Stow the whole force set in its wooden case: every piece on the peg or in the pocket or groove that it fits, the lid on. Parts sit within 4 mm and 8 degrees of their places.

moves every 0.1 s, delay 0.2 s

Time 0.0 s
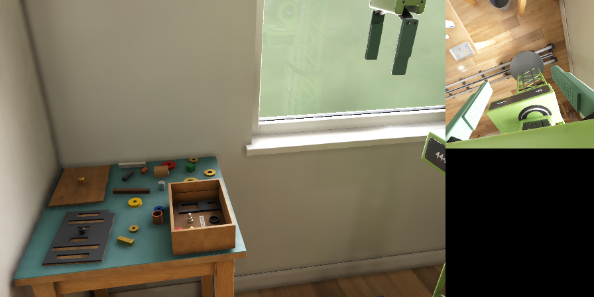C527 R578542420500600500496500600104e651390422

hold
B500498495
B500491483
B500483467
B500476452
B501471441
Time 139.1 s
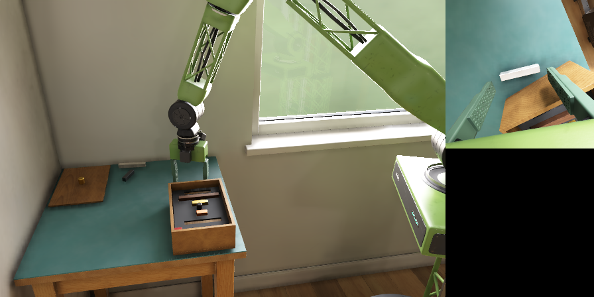C527 R477659503500600500598500478090e528493489

R500519499
R499520500
R500514500
R500508500
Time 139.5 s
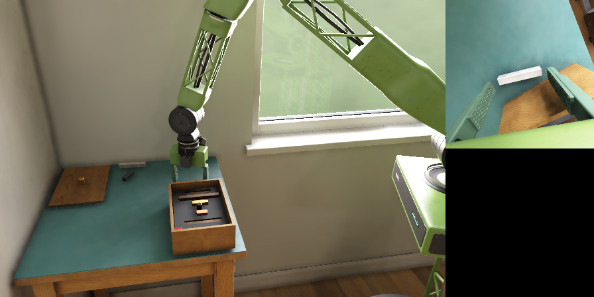C527 R477666503501600500598499478090e525498490

R500506500
hold
R500501500
R500501500501500501479
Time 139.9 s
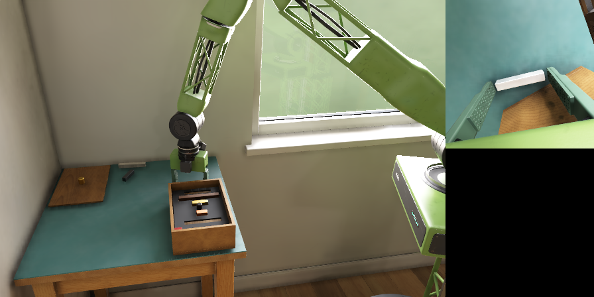C527 R477668503500600500598500478090e524500490

hold
R500499500500500500500
hold
R500500500
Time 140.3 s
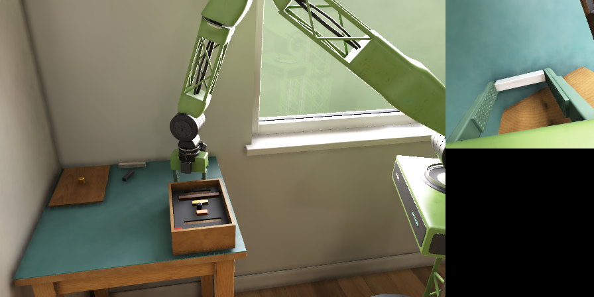C527 R477668503500600500598500478079e523500490

hold
hold
hold
R500490500
R500479500
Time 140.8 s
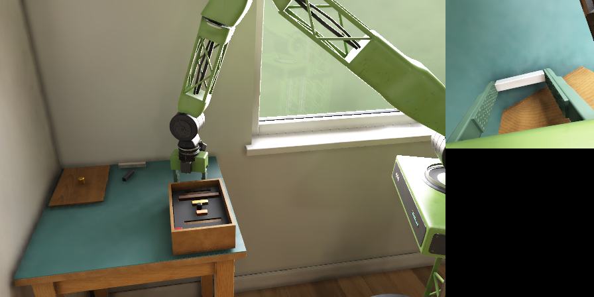C527 R477668503500600500598500478079e523500490

R501467500
R500460500500499500500
R501457498500496500500
R502460494500492500500
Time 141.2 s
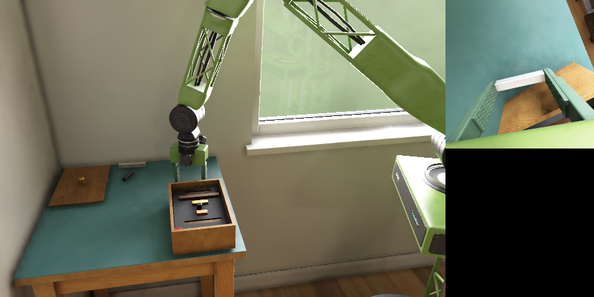C527 R477658503500600500598500478079e531490488

R504470489500488499500
R507479485500486499500
R508488482500485500500
R508494480500485500500
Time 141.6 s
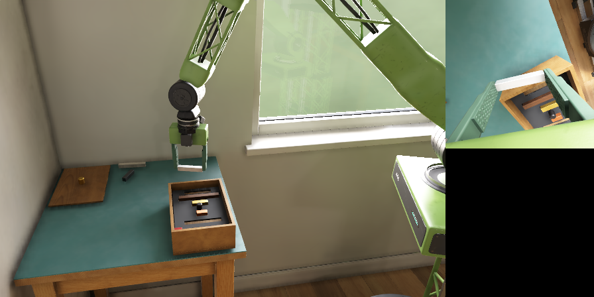C527 R479642499500600501600500492079e539480483

R508503478500488500500
R509513479499492500500
R507522484
R504528490500499499500
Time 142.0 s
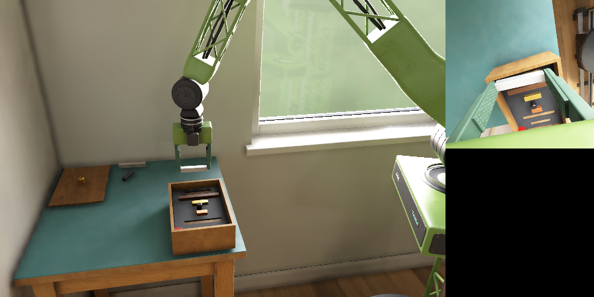C527 R482641490500600501599500512079e540478478

R502526495
R501519499
R500510500
hold
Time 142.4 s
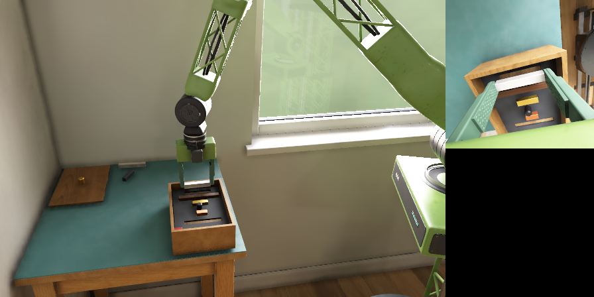C527 R484652486501600500599499515079e533485477

R500500500500500501500
hold
hold
hold
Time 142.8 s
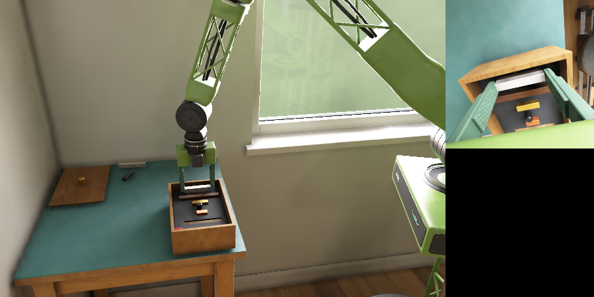C527 R484654486500600500599500515079e532486477

R500501500
R501503500
R501504500
R500504500
R500504500
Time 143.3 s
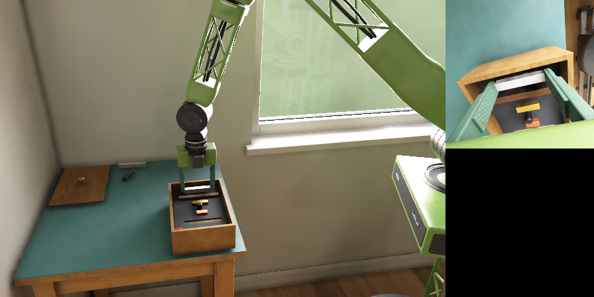C527 R484655486500600500599500515079e532486477

R500504500
hold
R500500500
hold
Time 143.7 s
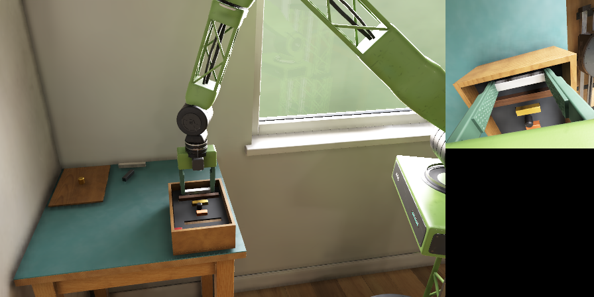C527 R484656486499600500599500515079e531487477

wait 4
R500500500500500500510
R500500500500500499506
hold
R500493500500500500500
R500482500
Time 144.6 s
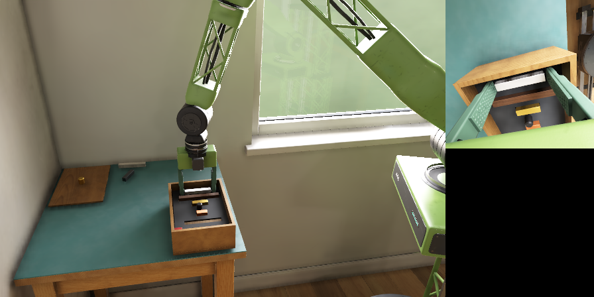C527 R484656486500600500599500515085e531488477

R499474501
R497472503
R490476509501501500500
R481485518
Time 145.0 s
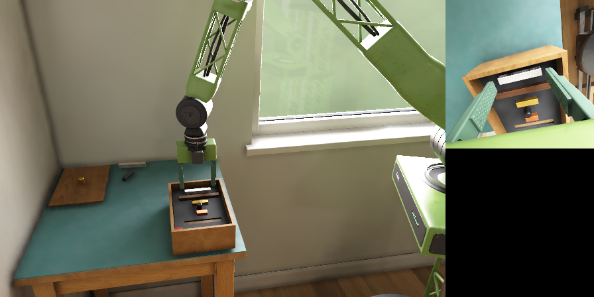C527 R484648486500600500599500515085e537481477

R471494528502501500500
R465498534502501500519
R463500536502501501500
R462502537502501501500
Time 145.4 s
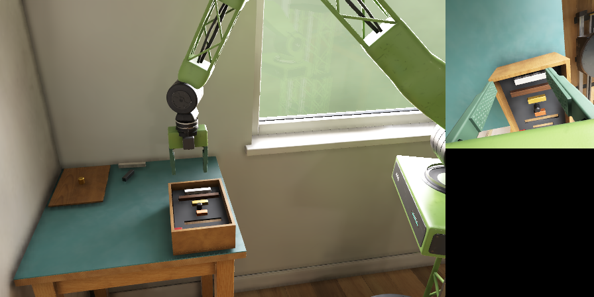C527 R474642496500600502599500513085e536483482

R461502537502501501500
R461504537502501501500
R461506537502500501500
R461507537502500500500
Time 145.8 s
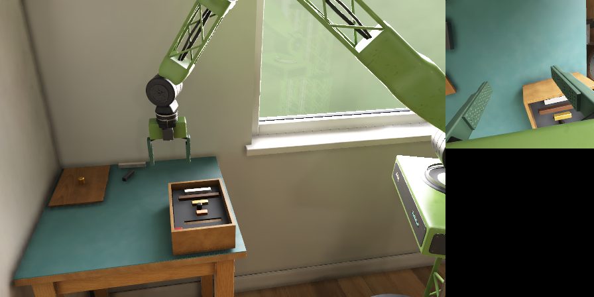C527 R457643513500600505599500511104e529493491

R462508537502501500500
R462509536502501501500
R462511536503501501500
R462514536503501501500
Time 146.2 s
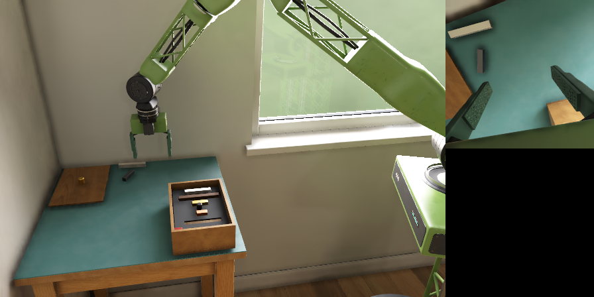C527 R440645529500600507599499510104e521507500

R465516534502501501500
R469519531502501501500
R476521523
R485520513502500501500
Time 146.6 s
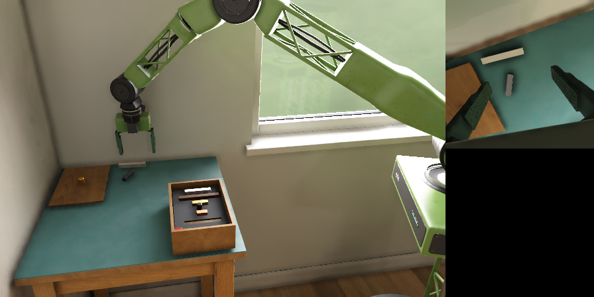C527 R425652545500599510600499509104e513524507

R493513506
hold
hold
hold
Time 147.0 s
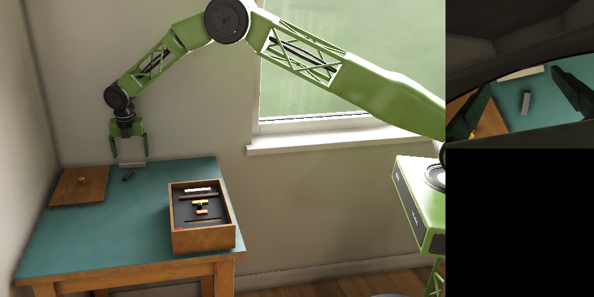C527 R419659551499599512600500509104e510532510

R500502499
R500511500
R500519500
R500518500
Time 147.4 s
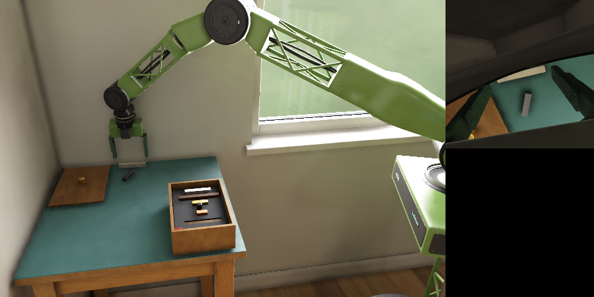C527 R419659551499599512600500509104e510533510

R500511500
R500507500
R500506500
hold
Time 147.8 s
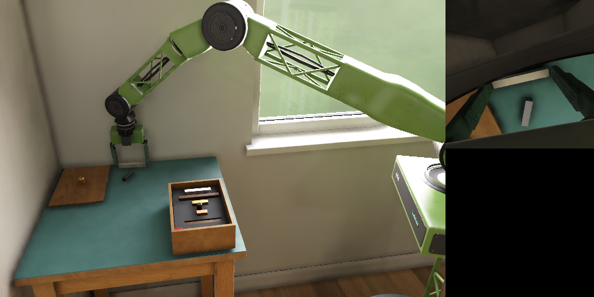C527 R419666551499599512600500509104e508537510

R500501500
R500501500500500500485
hold
hold
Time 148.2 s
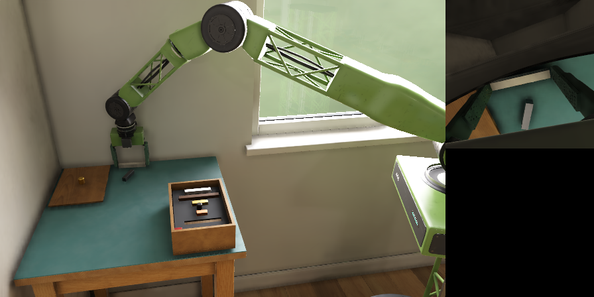C527 R419667551499599512600500509103e508537510

hold
hold
hold
hold
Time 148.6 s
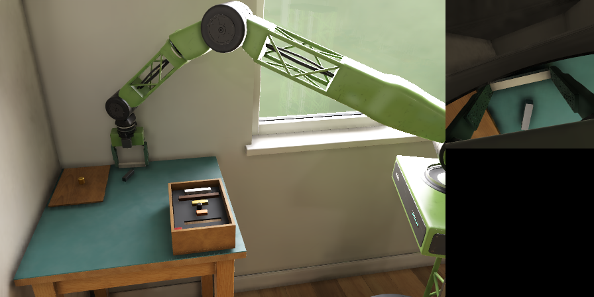C527 R419667551499599512600500509099e508537510

hold
R504491494
R509482488
R516475478
R522476469500499500500
R527477462
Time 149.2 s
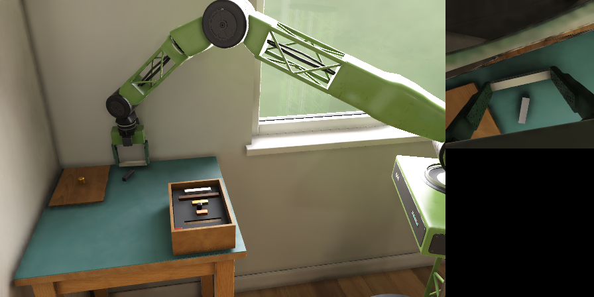C527 R422662547499599512600500509099e511528507

R529479460
R530482459
R531483459
R531484458499499499500
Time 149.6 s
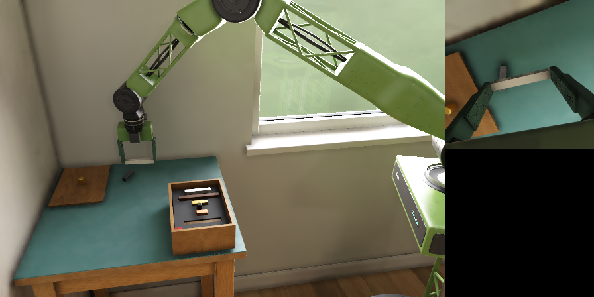C527 R434653530498599513600501510099e518510496

R530486458
R530487458
R531488458500499500500
R531489457
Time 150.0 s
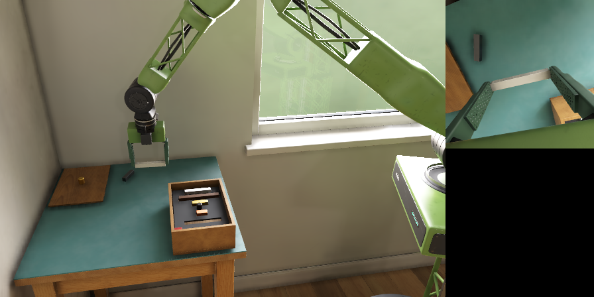C527 R447646511498599512599500511099e525496484

R531491457
R531492457500499499500
R531493457
R531494457
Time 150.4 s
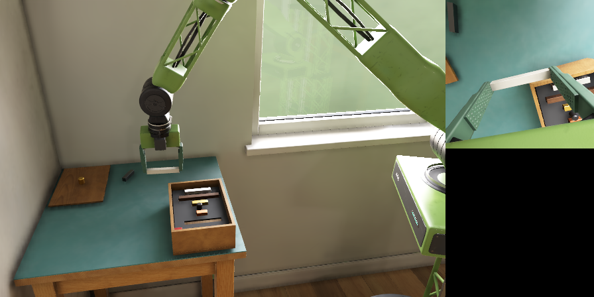C527 R461641492498599513599501512099e532485472

R531496457
R531499456499499499500
R531501457
R530506459
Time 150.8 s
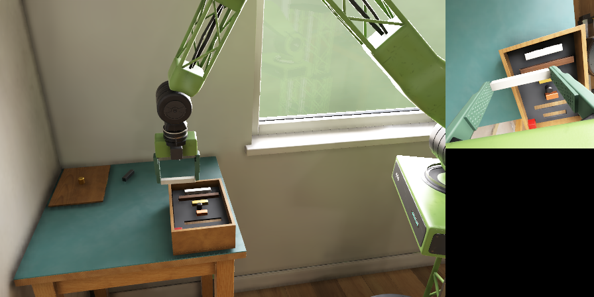C527 R474639472498599513599501513099e538478459

R528511462500499500500
R521518470
R514523480
R507524490
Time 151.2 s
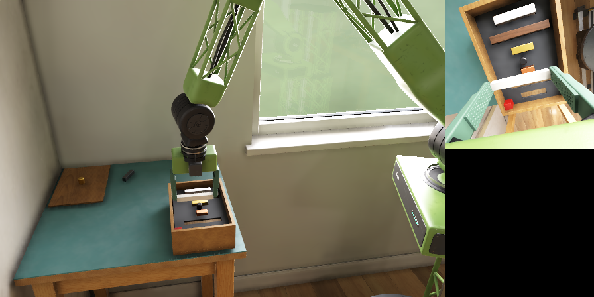C527 R487643454498599513599501514099e539477448

R503521497
R501512500
hold
hold
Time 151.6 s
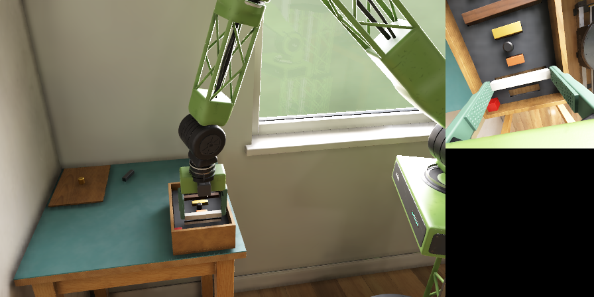C527 R489652451498599512599500514099e534482446

R499500500
hold
hold
R500501500500499500500
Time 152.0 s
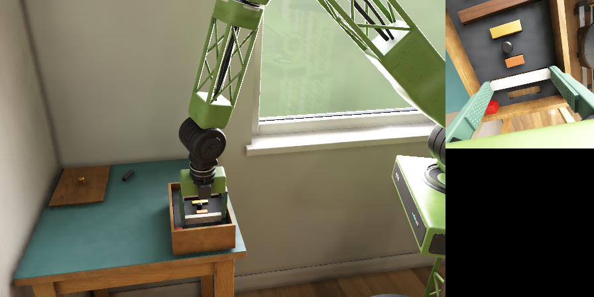C527 R489653450498599512599500514099e534482446

R500502499
R500504499
R500504499
R500504500
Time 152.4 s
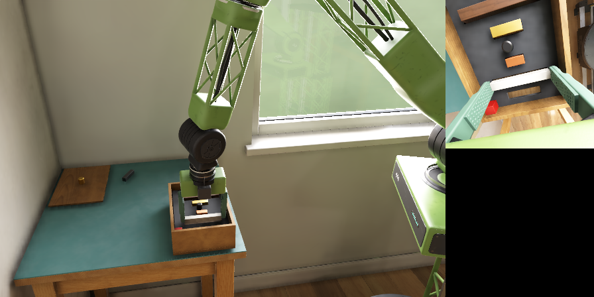C527 R489654450498599512599500515099e533483446

R500503500
R500503500
hold
hold
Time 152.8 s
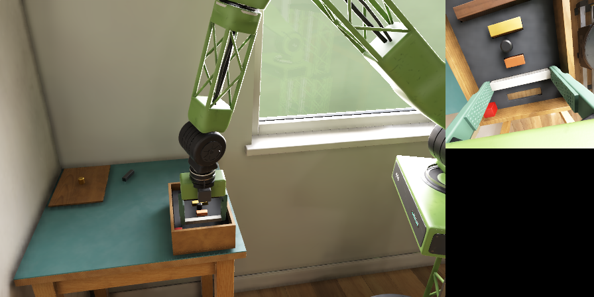C527 R489655450498599512599500515099e532484445

R500500500
hold
hold
hold
R500500500500500500510
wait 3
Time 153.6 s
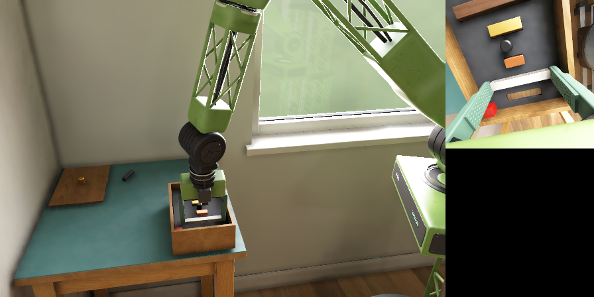C527 R489655450498599512599500515104e532484445

R500496500
R500486500
R498478502500498500500
R493477507499494500500
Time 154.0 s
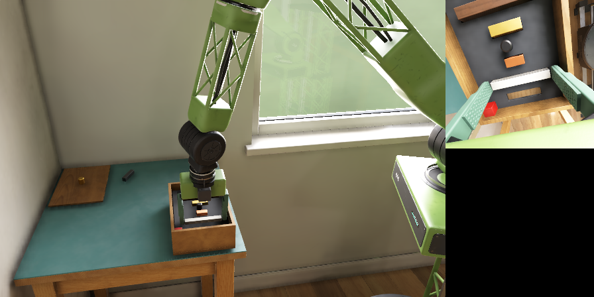C527 R489652450498599512599500515104e534482446

R486481516499490500500
R477486526498487499500
R469491533498485499500
R466495538499485500500
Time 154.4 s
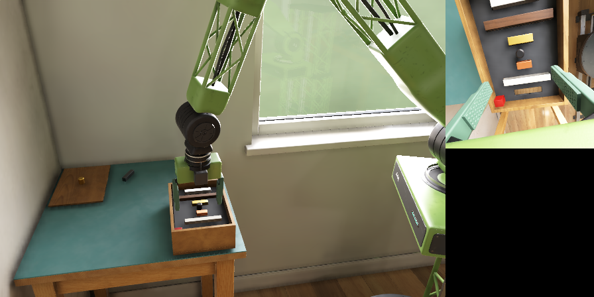C527 R483644457497599510596500529104e538478452

R466497539499485500500
R464499540499486499500
R464501540499487499500
R465503539499487500500
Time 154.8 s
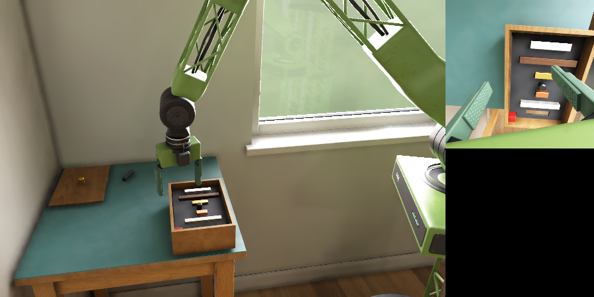C527 R468642475496600507587500550104e534482465

R465504539499486500468
R465505540499486500500
R465506540499487500500
R466508539499487499500
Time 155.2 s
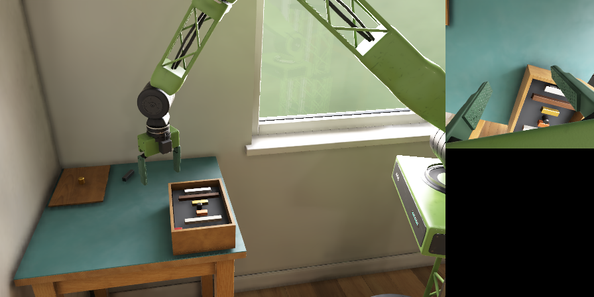C527 R453644492496600504574500567094e528491477

R466509539499487499500
R465510539500487500500
R466511539500487500500
R466514538499486499500
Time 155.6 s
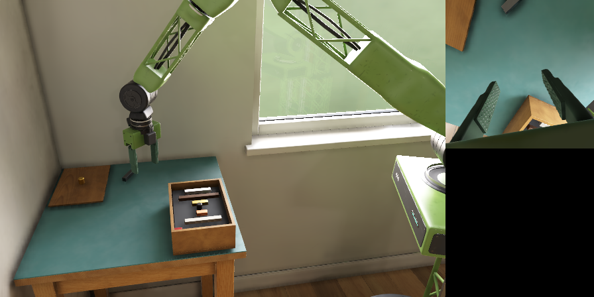C527 R436648512497600502557500582072e520504489

R468516537499486499500
R471519533500486499500
R476519527500487500500
R485519517500490500500
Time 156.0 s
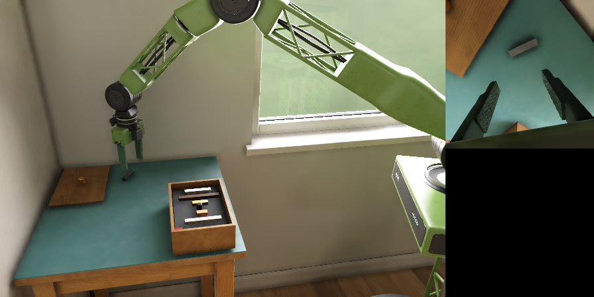C527 R424654527499600500540500592072e512521500

R493514508500493500500
R497507502
hold
hold
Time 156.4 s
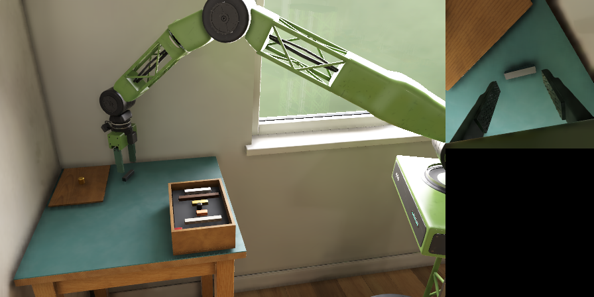C527 R419660532500600500529500596072e509530503

hold
R500510500
R501519500
R500520501
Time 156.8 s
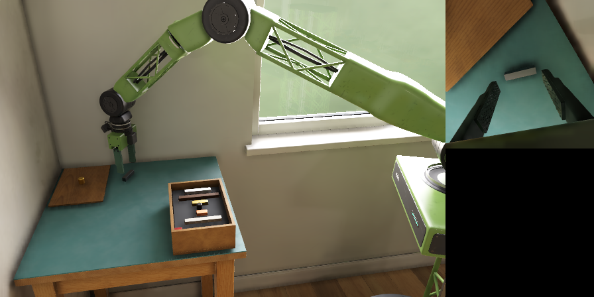C527 R419662532500600500530500596072e508530503

R500513500
R500508500
R500506500
hold
